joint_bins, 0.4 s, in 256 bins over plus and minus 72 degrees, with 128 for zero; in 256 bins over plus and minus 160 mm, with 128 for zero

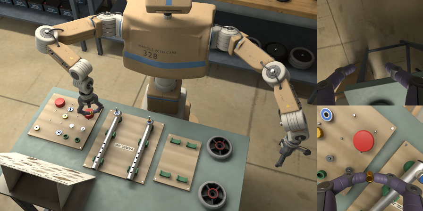R joints 110 48 -117 121 -73 4 45, 336 -315 79, 1 0 -100, -42 91 0, 8, tips 0 -13 129, 0 12 130. L joints 105 45 -138 41 -70 35 -109, 429 580 80, 0 0 -100, 95 -31 0, 56, tips 0 37 146, 0 -36 147. Torso joints 503. Base. Camera 1148 134 1344, -58 -9 -81, -16 99 1

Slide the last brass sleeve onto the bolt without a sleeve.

136 102 136 138 132 138 164 0 128 128 128 128 128 128 128 128 128 128 128 128 128 115 128 128 128 128 128 128 128 128 128 128
